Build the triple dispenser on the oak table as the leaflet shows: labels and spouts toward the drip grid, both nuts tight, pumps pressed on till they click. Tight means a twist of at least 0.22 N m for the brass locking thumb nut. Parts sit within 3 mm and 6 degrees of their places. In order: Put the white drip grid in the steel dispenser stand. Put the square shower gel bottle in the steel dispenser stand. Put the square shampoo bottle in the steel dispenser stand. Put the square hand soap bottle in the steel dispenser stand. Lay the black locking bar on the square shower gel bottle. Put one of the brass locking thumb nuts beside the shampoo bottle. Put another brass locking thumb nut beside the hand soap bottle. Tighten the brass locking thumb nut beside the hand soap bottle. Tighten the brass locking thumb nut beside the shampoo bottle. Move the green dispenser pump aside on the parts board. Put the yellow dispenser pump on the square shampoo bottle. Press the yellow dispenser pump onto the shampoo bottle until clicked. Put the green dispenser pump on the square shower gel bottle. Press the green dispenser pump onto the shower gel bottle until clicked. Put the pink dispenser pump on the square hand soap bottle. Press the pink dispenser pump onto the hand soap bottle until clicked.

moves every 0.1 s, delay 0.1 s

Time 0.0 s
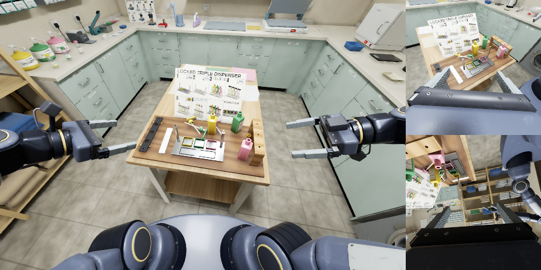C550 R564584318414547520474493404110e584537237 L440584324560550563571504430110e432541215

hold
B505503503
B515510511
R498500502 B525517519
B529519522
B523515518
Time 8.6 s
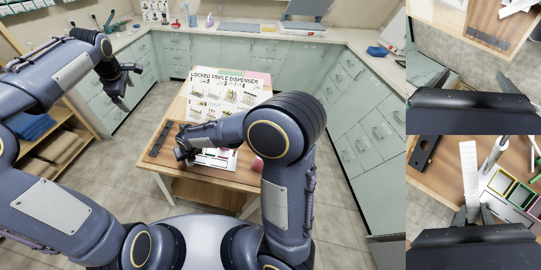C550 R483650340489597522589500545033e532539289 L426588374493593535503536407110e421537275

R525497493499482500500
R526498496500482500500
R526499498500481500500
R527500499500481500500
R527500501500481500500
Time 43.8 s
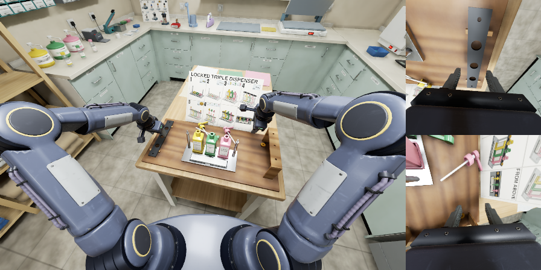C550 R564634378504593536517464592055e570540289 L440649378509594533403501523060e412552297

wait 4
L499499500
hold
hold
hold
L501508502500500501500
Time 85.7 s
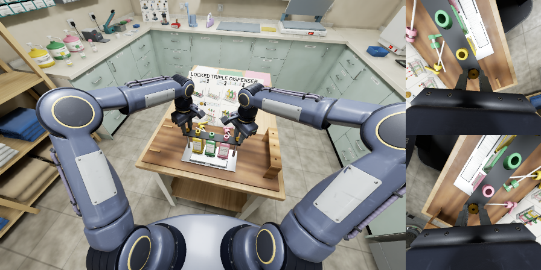C550 R539627351499600501462499593023e584546290 L481627364500600500423500437024e433549305

R499499499500553500500 L500499499500553500500
R499499499500553500500 L500499499500554500500
R499499499500552500500 L500499499500553500500e490511508
R499499499500554500500 L500499499500555500500
R499499499500553500500 L500499499500554500500
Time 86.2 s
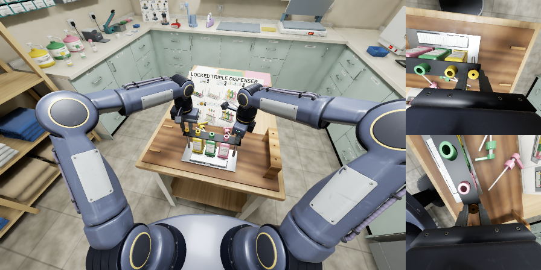C550 R539627351500600501557499582023e579542288 L481627364500600500405500532024e428553308

R499499499500552500500 L500499499499553500500
R499499499500552500500 L500499499500553500500
R499499499500553501500 L500499499500554500500e491513509
R499499499500552501500 L500499499500553500500
R499499499500552500500 L500499499500553499500
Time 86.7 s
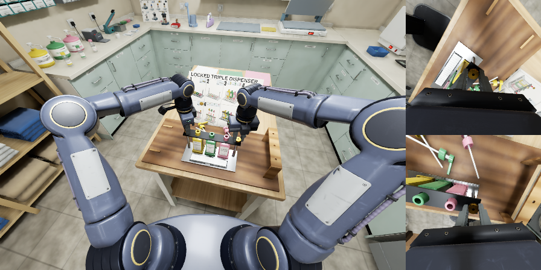C550 R539627351501600500600499498023e574540287 L481627364500600499476500597024e424558312

R499499499500554500500 L500499499500555499500
R499499499500553501500e495499500 L500499498500554500500e494513508
R499499498500554500500 L500499498500554500500
R499499498500553500500 L500499498500554500500
R499499498500553500500 L500499498500554500500
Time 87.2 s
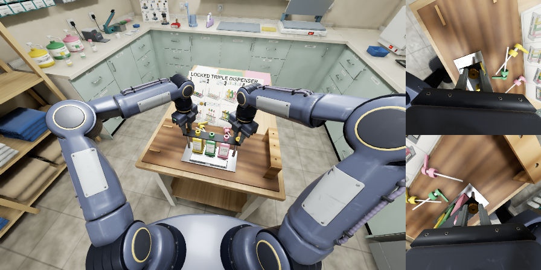C550 R539627350501600499552499415023e570538286 L481627364500600500569500572024e420564315

R499499499500553500500 L500499498500555500500e496515509
R499499499500552500500 L500499498500554500500
R499499499500553500500 L500499498499554500500
R499499499500553500500 L500499498499554500500
R499499499500553500500 L500499498500554500500e497514507
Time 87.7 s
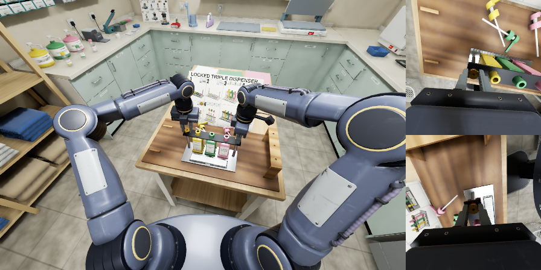C550 R539627351500600499449499414023e565537284 L481627364500600500595500470024e417571319

R499499499500542500500 L500499498500542500500
R499499499500521500500 L500499498500521500500
hold
hold
R499499499500500500511 L499499498500500500510
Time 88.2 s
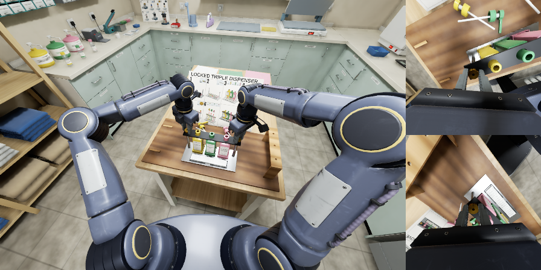C550 R539627351500600499420499440023e563536284 L481627364500600501577501436024e416574320

hold
hold
R499499499500499500500
R500500498500496500500 L500500499500496500500
R501500499500478500500 L501500499500478500500
R501499499500458500500 L500499499500458500500e504492498
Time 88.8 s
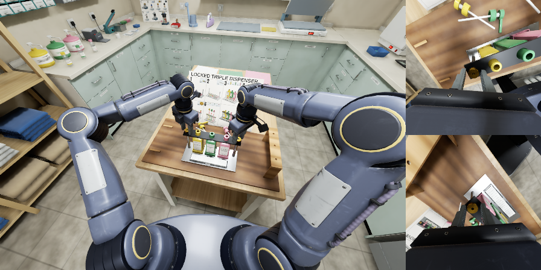C550 R539627351500600499421499438034e564536284 L481627364500600500578501437034e416574320

R501499499500449500500 L500499499500449500500
R500500498500448500500 L500499499500448500500
R500500498500447500500e511504504 L500499499500447500500e505490496
R500499499500447500500 L500499499500447500500
R500499500500447500500 L500500499500447500500
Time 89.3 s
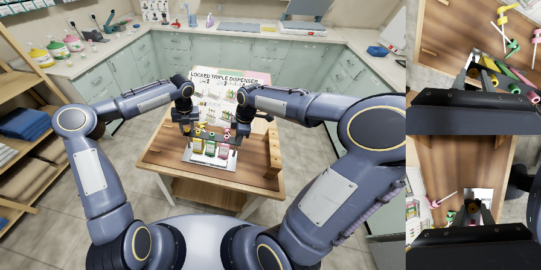C550 R539627350501600499498499400034e568537285 L481627364500600500598501520034e418569318

R500499499500447501500 L500499499500447500500
R500499499500447500500 L500499499500447500500e506491495
R500499499500449500500 L500499499500448500500
R500500499500449500500 L500499499500449500500
R500500499500448500500 L500498499500448500500e506491495
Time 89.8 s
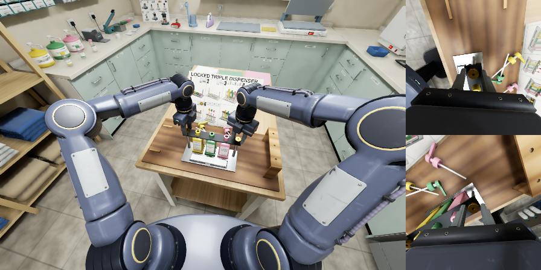C550 R539627351501600500582499443034e572539286 L481627364500600499536501593034e421562314

R500500499500447500500 L500499498500447500500
R500499499500448500500 L500500499500448500500
R500499499500447500500 L500499499500447500500
R500499499500447500500 L500499499500447500500e507492496
R500499499500447500500 L500499499500447500500
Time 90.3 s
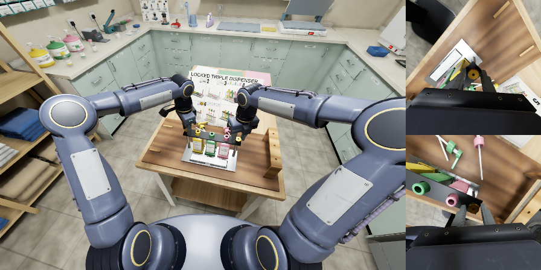C550 R539627351501600500593499536034e576541287 L481627364500600499443501582034e425556311

R500500499500447500500 L500500499500447500500
R500500499500448500500 L500499499500448500500
R500499499500448500500e511507505 L500499498500448500500e507494496
R500499499501448500500 L500499499500448500500
R500499499500448500500 L500499499500449500500
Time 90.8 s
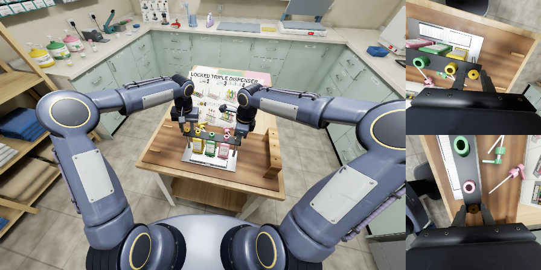C550 R539627351500600500520500598034e581543289 L481627364500600500400500497034e429552308

R499499499500447500500 L500499499500448500500
R499499499500447500500 L500499499500447500500
R500500499500447500500 L499499499500447500500
R500500499500449500500 L499499499501448500500e507495496
R500499499500447500500 L500500499501447500500
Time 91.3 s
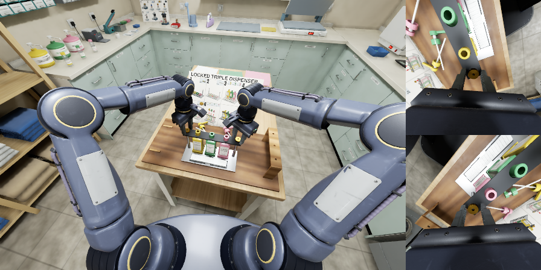C550 R539627351500600500430500572034e585547291 L481627364500600500445500416034e434548304

R499499499501452501500 L500500499500452500500
R500500499500470500500 L500499499500470500500
R500500499500489500500 L500499499500489500500
R499499499 L499499499
R500499499500500500466 L499499499500500500465
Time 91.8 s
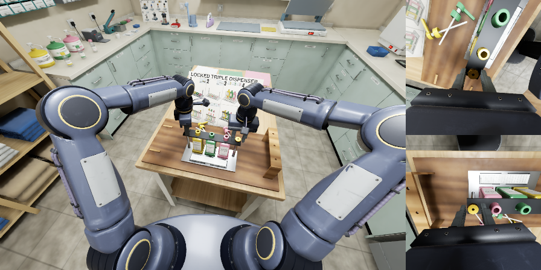C550 R539627351499600500401499513034e588550293 L481627364500600500510500400034e438546303

R500499499
hold
hold
hold
hold
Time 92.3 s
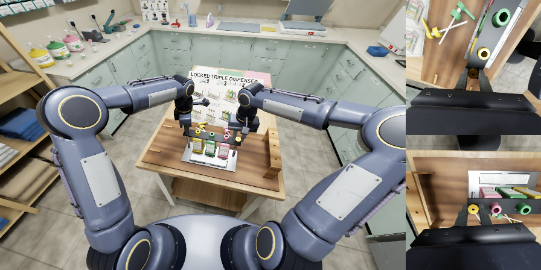C550 R539627351499600499401499513023e588550293 L481627364500600500510500400024e438546303

R499499499500504500500 L500500499500504500500
R499499499500522500500 L500500499500522500500
R499499499501541500500e495496497 L500500499500542500500
R499499499500551500500 L500500499500551500500
R499499499500552500500 L500500499500551500500
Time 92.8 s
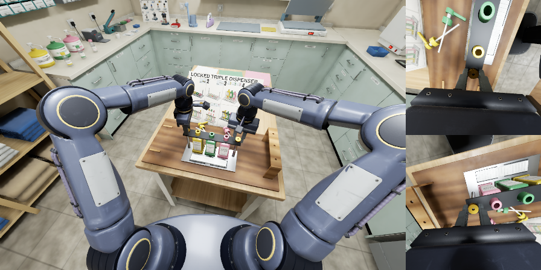C550 R539627351499600500410500544023e587548292 L481627364500600500477500403024e436547303

R499499499500553500500 L500500499500553500500e488508508
R499499499500552500500 L500500499500552500500
R499499499500553500500 L500500499500553499500
R499499499500553500500 L500500499500553500500
R499499499500553500500 L500500499500553500500
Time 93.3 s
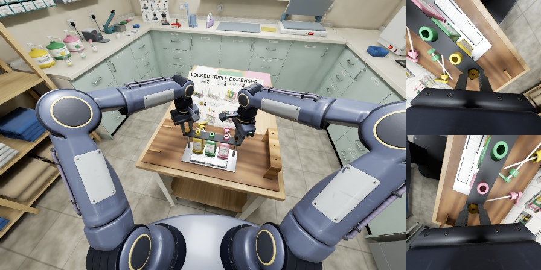C550 R539628351500600500486500599023e582544290 L481628364500600500407500464024e431550306

R499499499500553500500 L500500499500553500500e490511508
R499499499500552500500 L500500499499552500500
R499499499500553500500 L500500498499553500500
R499499499500553500500 L500500498500552500500
R499499499500552500500 L500500499500552499500e492511507
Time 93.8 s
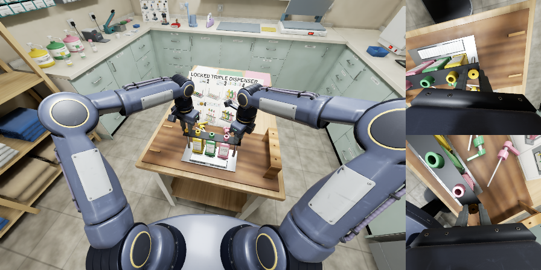C550 R539627351500600501575499566023e577541288 L481628364500600499419500558024e426555310

R499499499500553500500 L500500498500553500500
R499499499500553500500 L500500498500553500500
R499499499500551500500 L500500498500552500500e492513508
R499499499500552500500 L500500498500552500500
R499499499500553500500e495499501 L500500498499553500500
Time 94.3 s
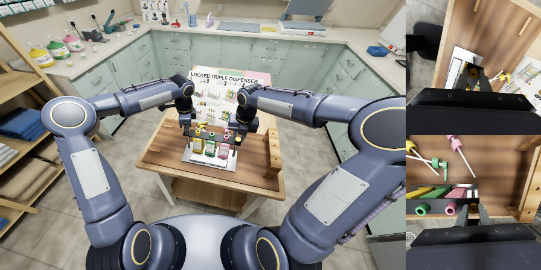C550 R539627351501600500597499475023e573539286 L481627364500600500503500600024e422560313

R499499499500553500500 L500500498499553500500
R499499499500553500500 L500500499499553500500
R499499499500553500500 L500500499499553500500e494514508
R499499499500552500500 L500500499500552500500
R499499499500552500500 L500500499500552500500
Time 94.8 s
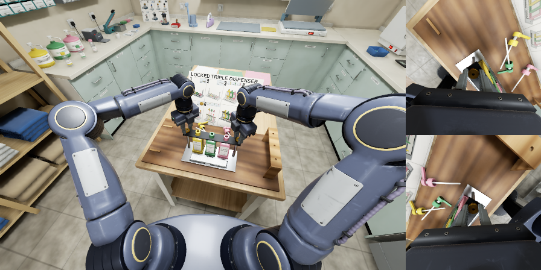C550 R539627351501600499532499405023e569538286 L481628364499600500585501553024e419566317

R499499499500552500500 L500500499500552500500e496514507
R499499499500552500500 L500500499500552500500
R499499499500552500500 L500500499499552500500
R499499499500550500500 L500500499499549500500e497513506
R499499499500531500500 L500500499500531500500
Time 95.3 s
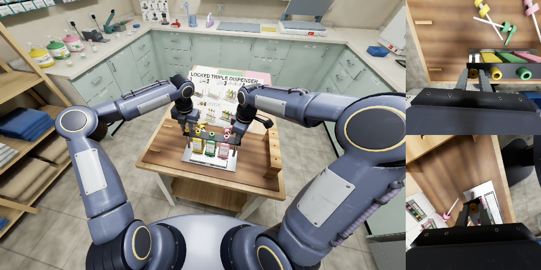C550 R539627351500600499432499426023e564536284 L481627364499600500587501451024e417574320

R499499499500511500500
hold
hold
R499499499500499500511 L500500499500500500510
hold
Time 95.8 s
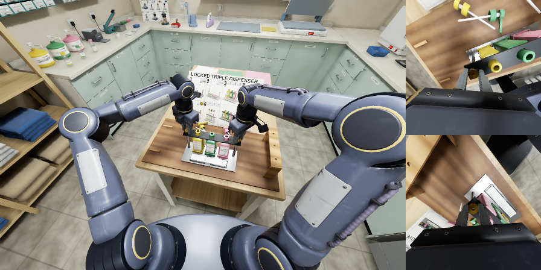C550 R539627351500600499420499440023e563536284 L481627364499600500577501436024e417575321

hold
hold
hold
hold
R500500498500488500500 L500499498500488500500
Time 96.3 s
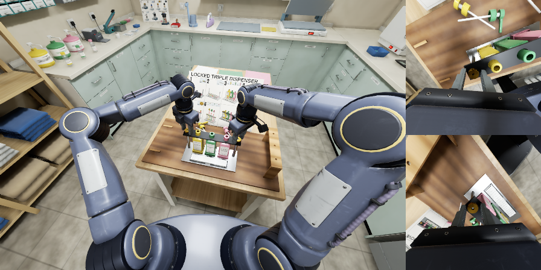C550 R539627351500600499420499440034e564536284 L481628364499600500577501436034e417575321

R500500498500468500500 L500499499500468500500
R501499499500453500500 L500499499500453500500e502491496
R501499499500448500500 L500498499501448500500
R500500499500448500500 L500499499501448500500
R500500499500448500500 L500499499500448500500e504491495
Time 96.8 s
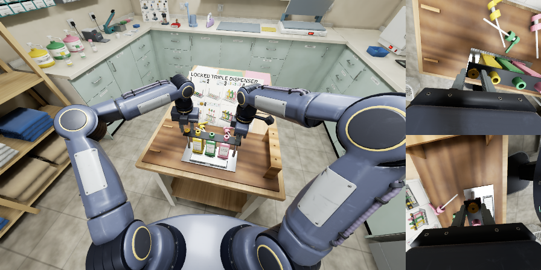C550 R539628351500600499479499402034e566537285 L481628364499600500600501502034e418571319

R500499499500448500500 L500499499500448500500
R500499499500448500500 L500499499500448500500
R500499499500447500500 L500499498500447500500
R501499499500448500500 L500499498500448500500e505491496
R501500499500447500500e511505505 L500499499500447500500
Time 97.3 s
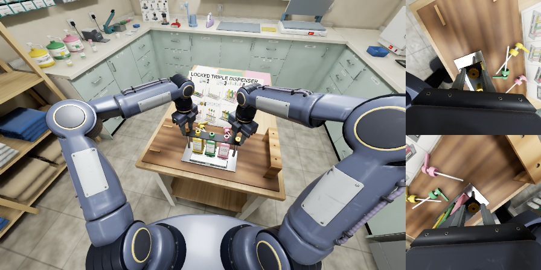C550 R539627351501600500569499428034e570538286 L481627364500600499555501584034e420564315

R500500499500447500500 L500500499500447500500
R500500499500447500500 L500499499500447500500
R499499499500449500500 L500499499500449500500
R499499499500448500500 L500499499500448500500e507492496
R500499499500447500500 L500500499500447500500
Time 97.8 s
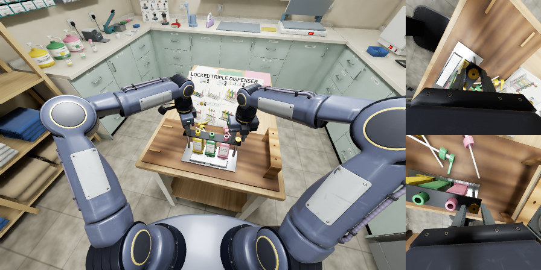C550 R539627351501600500598499517034e575540287 L481628364500600499460501592034e424558312

R500499499500448500500 L500499499500448500500
R500499499500447500500 L500499499500447500500
R500500499500448500500 L500499499500448500500e507493496
R500500499500449500500 L500499499500449500500
R500499499501448500500 L499500499500448500500
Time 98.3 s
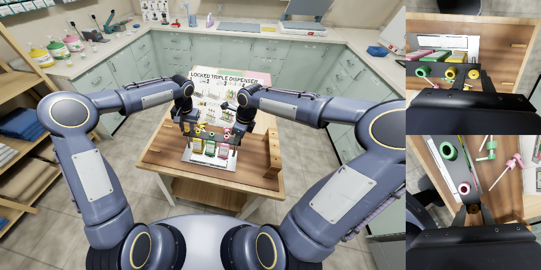C550 R539628351500600500540500592034e579543289 L481628364501600500402501518034e428553309

R500499499501448500500 L500499499500448500500
R500500499500448500500e510508506 L500499499500448500500e508494496
R499500499500448500500 L500499499500448500500
R500499499500448500500 L499500499500447500500
R500499498500448500500 L500499499500448500500
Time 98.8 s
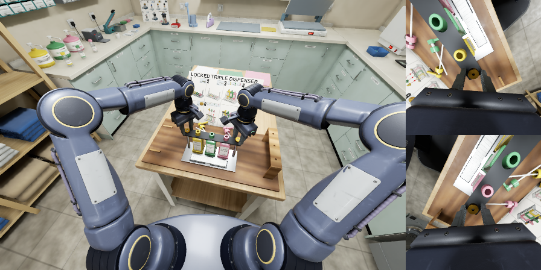C550 R539628351499600500446499584034e584546290 L481628364500600500431500428034e432549306

R500499499500448500500 L500499499500449500500e508496496
R500499499500447500500 L500499499501447500500
R499499499501459500500 L499499499500459500500
R499500499501480500500 L500499499500481500500
R500500499500495500500
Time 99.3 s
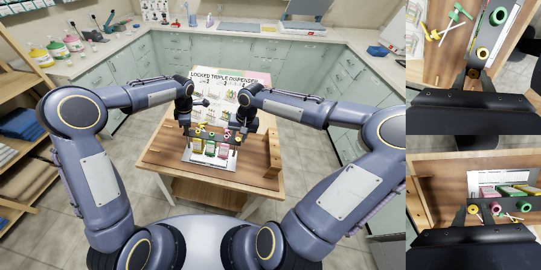C550 R538627351499600500401499515034e588549293 L481627364500600500508500400034e437546303

hold
R500499499500501500466 L499499499500500500465
hold
hold
hold
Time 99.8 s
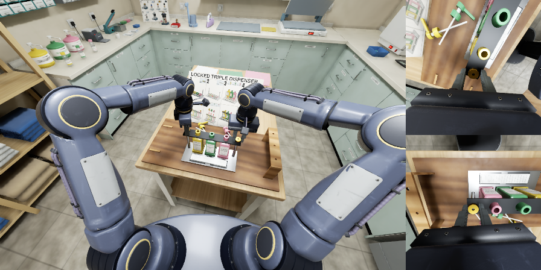C550 R539627351499600500401499514024e588550293 L481627364500600500509500400034e437546303

hold
hold
R499499499500511500500 L500500499500512500500
R499499499500532500500 L500500499500533500500
R499499499500547500500e494495497 L500500499500547500500
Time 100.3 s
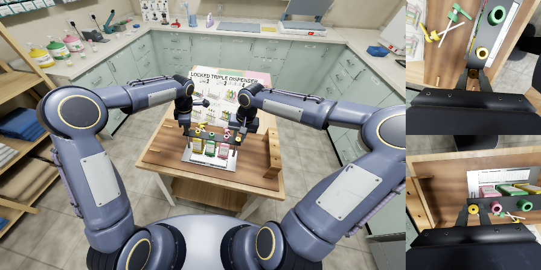C550 R539627351499600500404499527023e588549293 L481627364500600500495500400024e437546303

R499499499500551500500 L500500499500551500500
R499499499500552500500 L500500499500552500500e488508507
R499499499500552500500 L500500499500552500500
R499499499500553500500 L500500499500553499500
R499499499500553500500 L500500499500553499500
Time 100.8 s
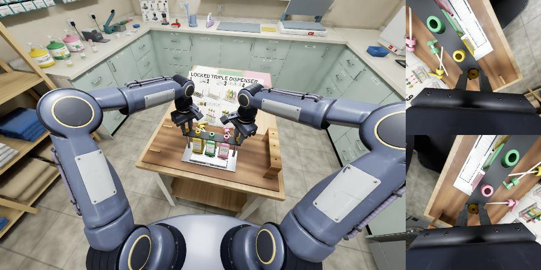C550 R539628351499600500467499594023e584545290 L481628364500600500415500447024e432549306

R499499499500553500500 L500500499500553500500
R499499499500552500500 L500500499500552500500e490510508
R499499499500552500500 L500500499500552500500
R499499499500552500500 L500500499500552500500
R499499499500552500500 L500500499500552499500
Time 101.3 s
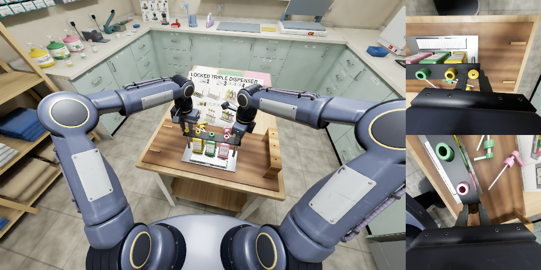C550 R539628351500600501568499573023e578542288 L481628364500600500413500549024e427555310

R499499499500553500500 L500500499500553500500e492512508
R499499499500552500500 L500500499500552500500
R499499499500552500500 L500500499500552500500
R499499499500553500500e495498500 L500500499500553500500
R499499498500553500500 L500500498500553500500
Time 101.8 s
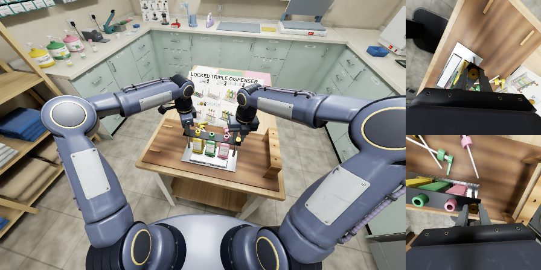C550 R539628351501600500600499493023e574540287 L481628364500600500484500599024e423559312

R499499498500551500500 L500500498499552500500e493514508
R499499498500553500500 L500500498499553500500
R499499498500553500500 L500500498500552499500
R499499498500552500500 L500500498500552499500e494513508
R499499499500552500500 L500500498500552500500
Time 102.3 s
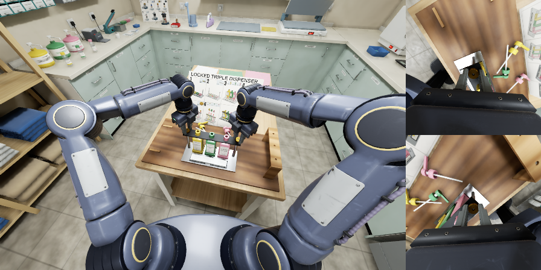C550 R539628351501600500550499413023e570538286 L481628364500600500573500569024e420564315

R499499499500552500500 L500500498500553500500
R499499499500553500500 L500500498499553500500e496514508
R499499499500553500500 L500500498499553500500
R499499499500552500500 L500500498499553500500
R499499499500552500500 L500500498500553500500e497514507
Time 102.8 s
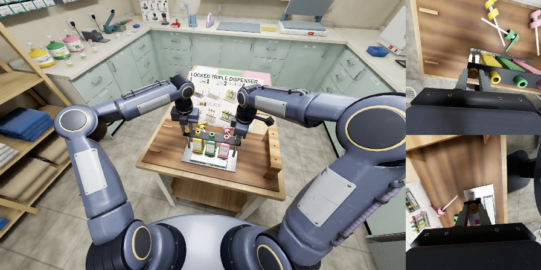C550 R539628351500600499457499410023e566537285 L481628364499600500597501478024e417571319

R499499499500541500500 L500500499500541500500
R499499499500520500500 L500500499500520500500
hold
hold
R499499499500500500511 L500500498500500500510
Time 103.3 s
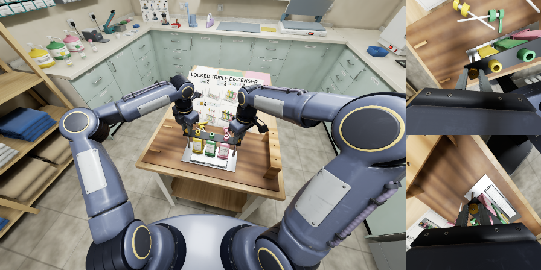C550 R539628351500600499420499440023e563536284 L481628364500600500576501435024e416575321

hold
hold
hold
R499499499500499500500
hold
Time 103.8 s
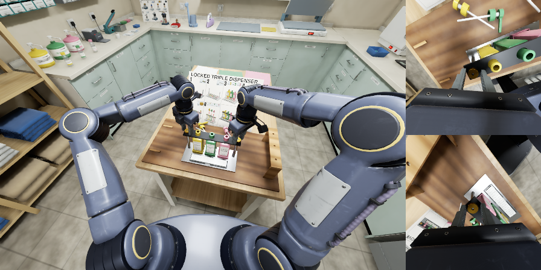C550 R539628351500600499420499440034e563536284 L481628364500600500576501435034e416575321

R500500499500496500500 L500499500500496500500
R501500499500478500500 L500499500500478500500
R501500498500458500500 L500499499500458500500
R501499498500450500500 L500499498500449500500e503491496
R500499499500448500500 L500499499500448500500
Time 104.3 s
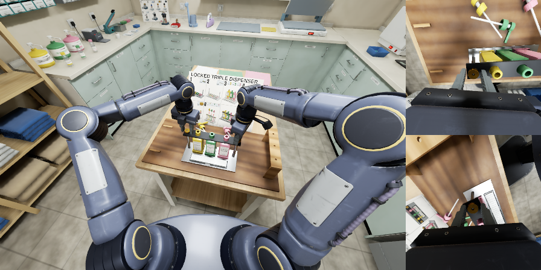C550 R539628350500600499451499413034e565537284 L481628364499600500596501472034e417573320

R500499499500447500500 L500499499500447500500
R501500499500448500500 L500499499500448500500e505490495
R500500499500447500500 L500499498500447500500
R500499499500447500500 L500499499500447500500
R500499499500448500500e511504504 L500499499500448500500e506490495
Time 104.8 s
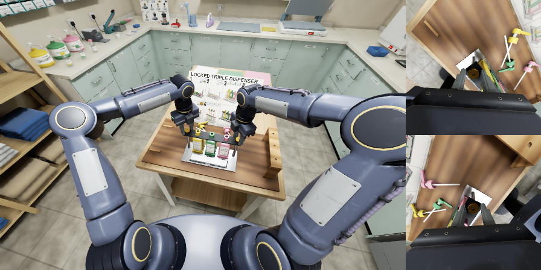C550 R539628351501600499546499411034e569538285 L481628364500600499576500565034e419567317

R500499499500448500500 L500499499500448500500
R500500499500448500500 L500500499500448501500
R500500499500449500500 L500499499500449501500e506491495
R500500499500447500500 L500499499500447500500
R500499499500447500500 L500499499500447500500
